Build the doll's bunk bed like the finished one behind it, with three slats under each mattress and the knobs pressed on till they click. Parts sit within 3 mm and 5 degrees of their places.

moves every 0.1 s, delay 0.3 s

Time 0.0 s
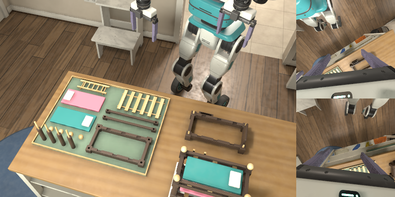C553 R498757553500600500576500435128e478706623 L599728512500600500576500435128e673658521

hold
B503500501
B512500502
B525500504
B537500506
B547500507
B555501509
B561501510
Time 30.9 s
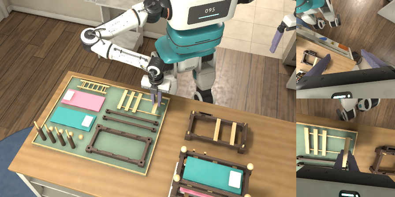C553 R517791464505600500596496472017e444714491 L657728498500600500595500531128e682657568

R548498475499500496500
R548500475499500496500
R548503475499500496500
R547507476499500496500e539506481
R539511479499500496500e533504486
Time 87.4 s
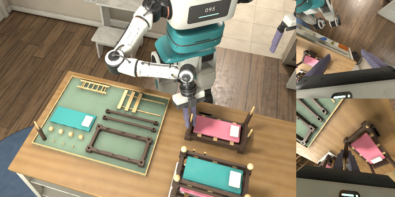C553 R551780426513594468593500537018e470722469 L657728498500600500595500531128e682657568

R500504500
hold
hold
R500501500500500500511
hold
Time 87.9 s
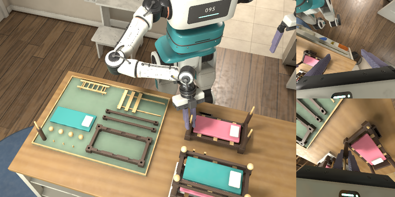C553 R551782426513594468593500537018e470723469 L657728498500600500595500531128e682657568

hold
hold
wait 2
R500486500
R500470500
R500457500
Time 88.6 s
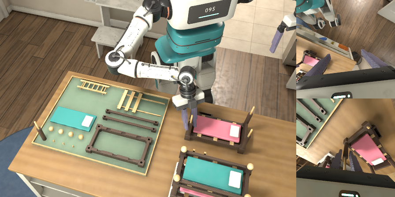C553 R551782426513594468593500537029e470723469 L657728498500600500595500531128e682657568

R499450500
R491450500501502501500e498476497
R480455500501504501500
R464469499500508500500
R452483499500510500504
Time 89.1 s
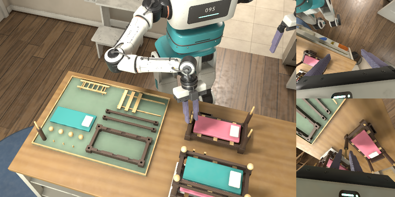C553 R550765426513594468593500537029e471717468 L657728498500600500595500531128e682657568

R445491499500511500500
R444495499500512500500
R444498499500512500500
R444499499500512500500
R444500499501512501500
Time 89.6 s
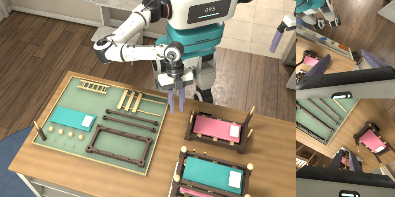C553 R530750426508594466597500523034e458710475 L657728498500600500595500531128e682657568

R444501499501511501500
R444502499500511500500
R444503500500512500500
R444503500500512501500
R444503499500512501500
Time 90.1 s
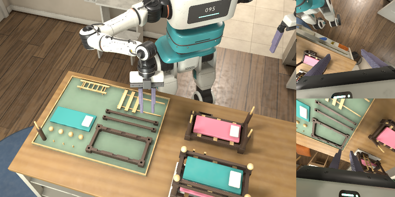C553 R499750425500594466600500501033e442707492 L657728498500600500595500531128e682657568

R444504499500512500500
R444505500500512500500
R444505500500511500500
R445505500500511501500e494498518
R445506500500512501500e497499513
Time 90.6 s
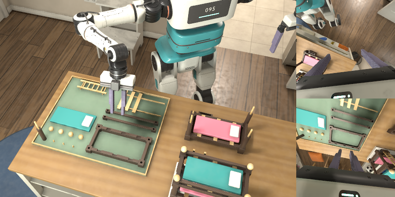C553 R469752425493594467598500479033e434703509 L657728498500600500595500531128e682657568

R445506499500512500500e498499509
R444507500500512500500e498500507
R444507500500512501500
R444507500500511501500
R445509500500511501500
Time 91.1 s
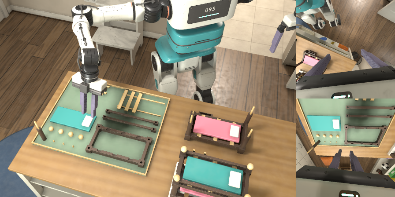C553 R439755424486594469591500458033e432701518 L657729498500600500595500531128e682657568

R445509500499512501500
R446509499499512501500
R446510500500511501500
R447511499500511501500
R454511499500510501500
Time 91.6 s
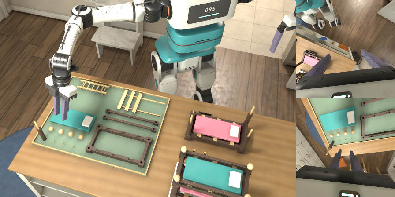C553 R411759424481594473581500442033e432702517 L657728498500600500595500531128e682657568

R465511499500508501500
R479509499499505501500
R490506498
R496503499
hold
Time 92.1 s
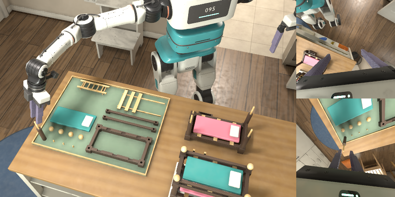C553 R382765425475594478567500426033e436705505 L657728498500600500595500531128e682657568

hold
hold
hold
R500515500
R500531499
R500541499
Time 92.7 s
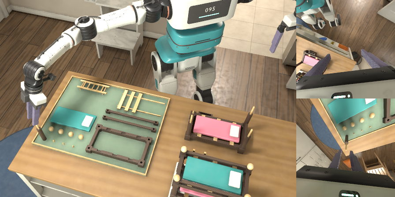C553 R380767424474594477566500425033e437706503 L657728498500600500595500531128e682657568

R500541500
R500534500
R500526500
R500518500
R501512500
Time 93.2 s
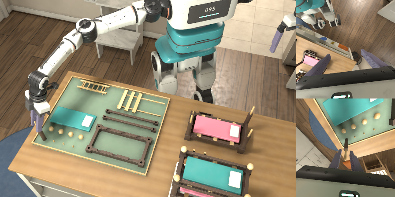C553 R379782424474594477566500425033e437709502 L657728498500600500595500531128e682657568

R500506500
hold
R500500500
R501500500500500500475
hold
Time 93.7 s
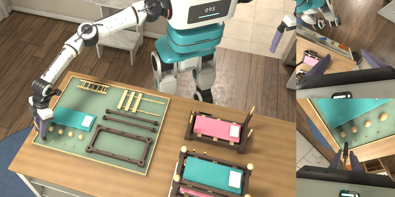C553 R379792424474594477566500425033e439712500 L657728498500600500595500531128e682657568

hold
hold
hold
hold
R499486500
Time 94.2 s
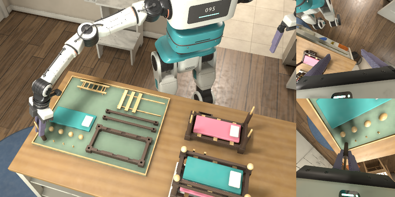C553 R380792424474594477566500425019e438712500 L657728498500600500595500531128e682657568

R502472500
R517471503500496500500
R534478505500492500500
R546485508500489500500
R553490509501488499500e491485532
R557493509501487499500
